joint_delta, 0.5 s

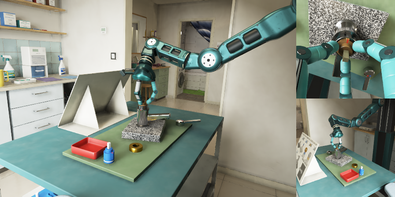R joints 7 50 57 41 -103 100, 628 8 157, 0 0 -100, -10 -99 0, 27, tips 0 -22 153, 19 11 152, -19 11 152. Torso joints 756. Camera 266 819 371, 38 -90 -22, -92 -39 4

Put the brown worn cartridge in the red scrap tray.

R500501488499508493479t500506499i492496499m506496499
